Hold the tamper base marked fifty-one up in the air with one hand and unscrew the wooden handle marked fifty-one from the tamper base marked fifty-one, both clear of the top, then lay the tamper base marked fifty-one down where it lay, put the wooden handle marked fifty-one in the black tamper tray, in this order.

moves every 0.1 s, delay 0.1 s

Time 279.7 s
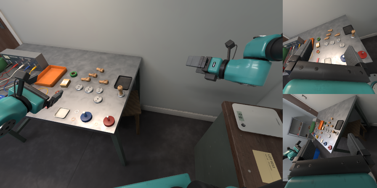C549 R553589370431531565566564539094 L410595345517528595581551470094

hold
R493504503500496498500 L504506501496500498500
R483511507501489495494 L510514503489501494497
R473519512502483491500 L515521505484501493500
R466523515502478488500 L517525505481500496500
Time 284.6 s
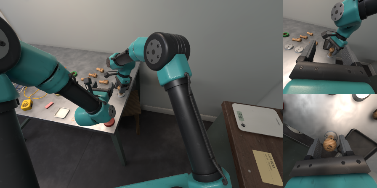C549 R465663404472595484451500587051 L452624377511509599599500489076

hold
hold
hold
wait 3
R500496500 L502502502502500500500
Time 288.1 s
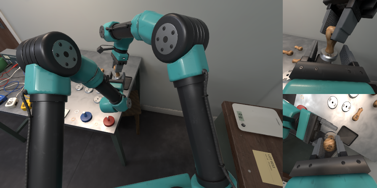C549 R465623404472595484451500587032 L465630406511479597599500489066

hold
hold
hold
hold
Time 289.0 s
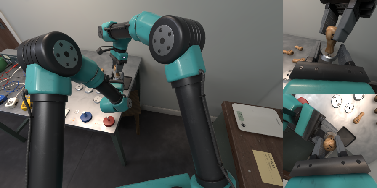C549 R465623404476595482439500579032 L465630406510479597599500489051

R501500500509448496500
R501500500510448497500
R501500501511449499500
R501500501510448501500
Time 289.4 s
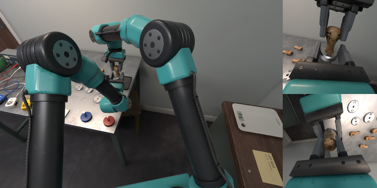C549 R465623404498599486400500508032 L465630406511479597599500489051

R501500501508449503500
R500500501506448504500
R500500500503448503500
R500499500501449501500
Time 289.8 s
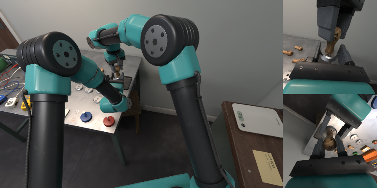C549 R465623404501600499424500435032 L465631406511479597599501489051

R500500500501449500500
R500500500500449501500
R501500500500448501500
R501500500500449500500
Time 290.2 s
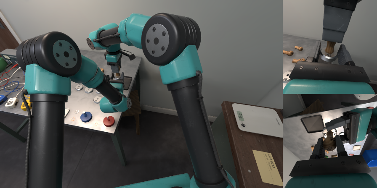C549 R465623404500600500492500400032 L465630406511480597599501489051

R500500500500448500500
R500500500500449500500
R501500500500449500500
R501499500500449500500
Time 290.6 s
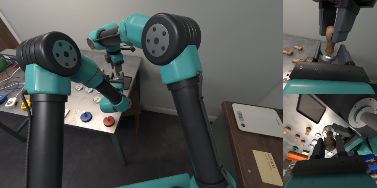C549 R465623404500600500557500418032 L465630406511480597599501489051

R501500501500449500500
R500500500499448500500
R500499500499449500500
R500498500500449500500
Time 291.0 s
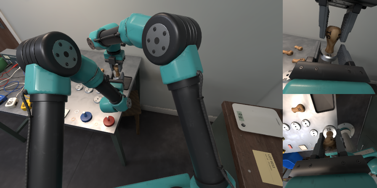C549 R465623404500600500600500491032 L465630406511480597599500489051

R501498500500454500500
R500497500500464500500
R500498500500479500500
R500498500500493500500
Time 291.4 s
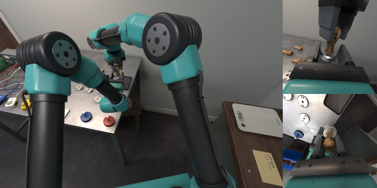C549 R466623404500600500586500550032 L465630406511479597599500489051

hold
hold
R500499500500501500512
R500499500500505500500
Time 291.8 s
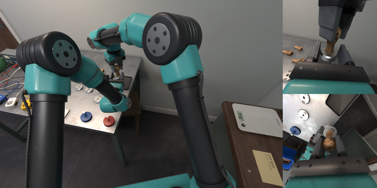C549 R466622404500600500580500560032 L465630406511479597599500489051

R500499500500519500500
R500500500500533500500
R500501500500544500500
R500501500500549500500
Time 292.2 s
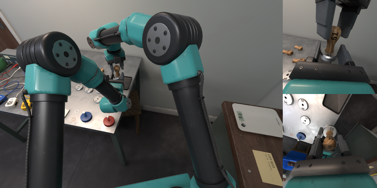C549 R466622404500600500590500543044 L465631406511480597599500489051

R500500500499551500500
R500500500499552500500
R500500500500552500500
R500500500500552500500
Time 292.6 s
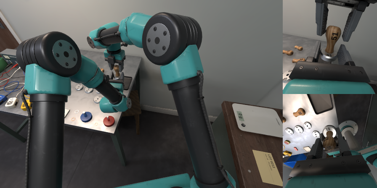C549 R466622404500600500592500461044 L465630406511480597599500489051

R500500500500552500500
R500500500500552499500
R500500500500552499500
R500500500500553500500
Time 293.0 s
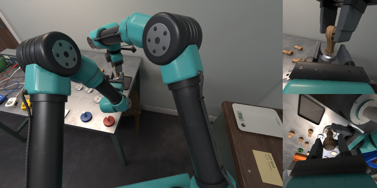C549 R466622404500600500538500408044 L465630406511480597599500489051

R500500500500552500500
R500500500500553500500
R500500500500552500500
R500500500500553500500
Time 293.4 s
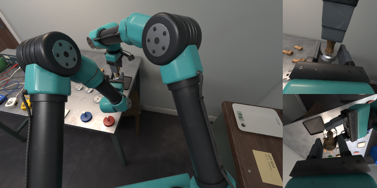C549 R466622404500600500460500408044 L465630406511480597599500489051

R500500500500553500500
R500500500500551500500
R500500500500551500500
R500500500500552500500
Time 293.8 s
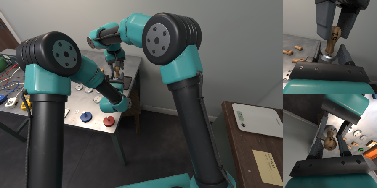C549 R466622404500600500411500455044 L465630406511480597599500489051

R500500500500552500500
R500500500500552500500
R500500500500552500500
R500500500500551500500
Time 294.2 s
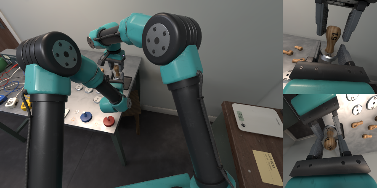C549 R466622404500600500409500542044 L465630406511480597599500489051

R500501500500552500500
R500501500500553500500
R500501500500552500500
R500501500500551500500
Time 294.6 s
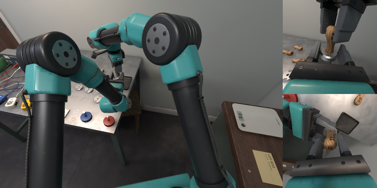C549 R466622404500600500457500590044 L465630406511480597599500489051

R500501500500549500500
R500500500500544500478
R500500500500531499500
R500500500500515499500
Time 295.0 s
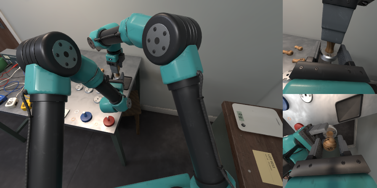C549 R466623404500600500530501595044 L465630406511480597599500489051

R499500500500494500500
R500500500500473501500
R500500500500459500500
R500500499500451500500
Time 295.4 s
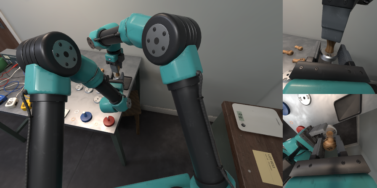C549 R466623404500600500532500595033 L465630406511480597599500489051

R500500499500448500500
R500500500500448500500
R500500500500448500500
R500500500500447500500
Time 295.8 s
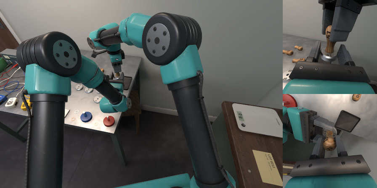C549 R466623404500600500458500591033 L465630406511479597599500489051

R500500499500448500500
R500500499499447499500
R500500499499447499500
R500500499500447499500
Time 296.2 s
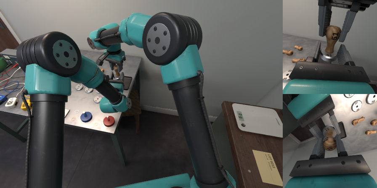C549 R465623404499600500406499533033 L465630406511479597599500489051

R501500499500448499500
R501500500499447499500
R501500500499447499500
R501500500500448499500
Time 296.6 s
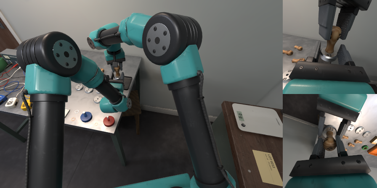C549 R465623404499600500411499455033 L465630406511479597599500489051

R501500500501447499500
R501500500501448499500
R500499500500447500500
R500500500500448500500
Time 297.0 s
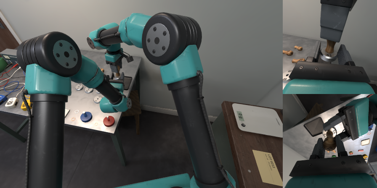C549 R465623404500600500469500405033 L465630406511479597599500488051

R501500500500447500500
R501500501500448500500
R501499501500448500500
R500500500501447500500
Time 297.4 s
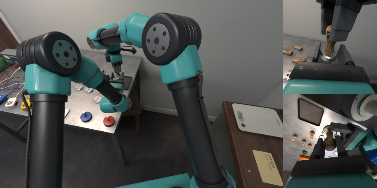C549 R465622404500600500546500411033 L465630406511480597599501489051

R500500500501447500500
R500500501500446500500
R501499501500447501500
R501499500500447501500
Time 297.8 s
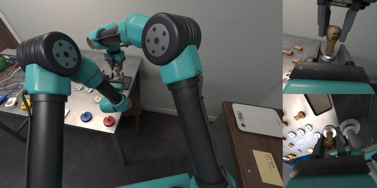C549 R465622404501600500596499471033 L465630406511480597599500489051

R500499500500449500500
R500498500500454500500
R500498500500462500500
R500498500500479500500
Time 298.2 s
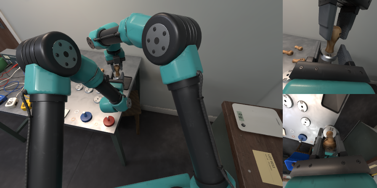C549 R466622404500600500589500545033 L465630406511480597599500489051

hold
hold
R500500500
hold
hold
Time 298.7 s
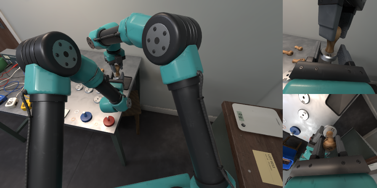C549 R466622404500600500580500560033 L465630406511479597599500489051

hold
hold
R500500500
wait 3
R500499500500501500511
R500498500500505500500
R500498500500518500500
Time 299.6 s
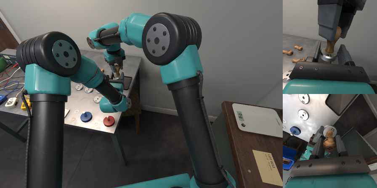C549 R466622404500600500581500559039 L465630406511480597599500489051

R500499500500533500500
R500500500500544500500
R500500500500550500500
R500500500500552500500
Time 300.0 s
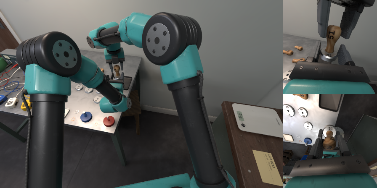C549 R466622404500600500598500519044 L465630406511480597599500489051

R500500500500553500500
R500500500500552500500
R500500500500552500500
R500500500500552500500
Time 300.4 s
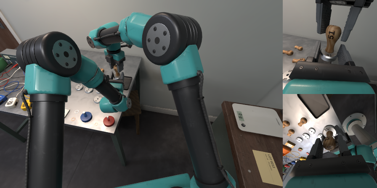C549 R466622404500600500577500437044 L465630406511480597599500489051

R500500500500553500500
R500500500500552500500
R500500500500553500500
R500500500500552500500
